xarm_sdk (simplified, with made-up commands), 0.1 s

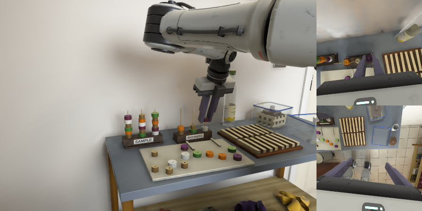R 420 -128 299, 0 0 -100, 0 -100 0, 128. L 615 199 76, 36 6 -93, 18 -98 1, 22. Base. Camera -153 477 343, 96 -13 -26, -14 -99 -1
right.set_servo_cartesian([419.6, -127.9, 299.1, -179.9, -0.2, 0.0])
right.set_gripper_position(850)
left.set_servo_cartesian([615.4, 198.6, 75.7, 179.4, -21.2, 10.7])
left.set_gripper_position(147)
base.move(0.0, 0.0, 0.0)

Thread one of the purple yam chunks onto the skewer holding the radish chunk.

right.set_servo_cartesian([422.0, -127.1, 298.5, -180.0, 0.0, 0.0])
left.set_servo_cartesian([610.1, 201.3, 46.9, 180.2, -19.0, 10.9])
left.set_gripper_position(83)
